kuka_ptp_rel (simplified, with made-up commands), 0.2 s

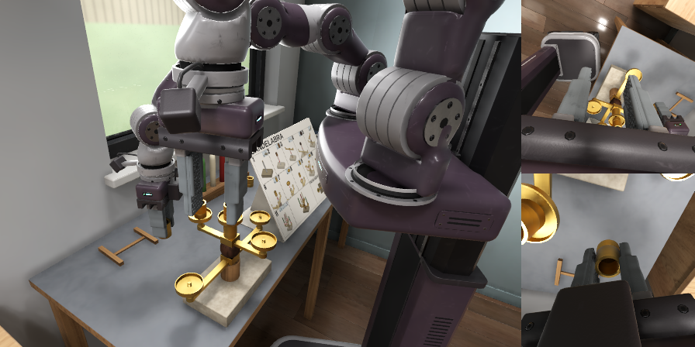R joints -37 55 21 62 -1 43 -143, 465 109 185, 0 -1 -100, -1 100 -1, 28. L joints 30 -9 25 119 0 44 -129, 295 327 393, 0 1 -100, 99 -17 0, 40. Torso joints 823. Base. Camera 216 614 582, 8 -89 -44, -99 -12 5

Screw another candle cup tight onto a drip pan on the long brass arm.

R: PTP_REL {A1 -4.62, A2 0.01, A3 -0.27, A4 -0.29, A5 0.50, A6 0.49, A7 -7.86}
R: GRIP(0.0)
